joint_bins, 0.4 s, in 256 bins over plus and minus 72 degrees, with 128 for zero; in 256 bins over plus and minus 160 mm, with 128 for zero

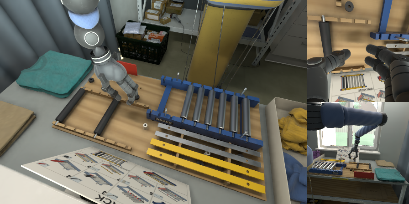R joints 104 57 -125 96 -57 14 44, 766 -431 162, 2 23 -97, 7 97 23, 33, tips 0 -28 177, 15 27 178, -15 27 178. Torso joints 821. Base. Camera 1105 -225 653, -57 -14 -81, -24 97 0

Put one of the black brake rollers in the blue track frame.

121 135 133 107 126 143 104 55 128 128 128 128 128 128 128 128 128 126 128 128 128
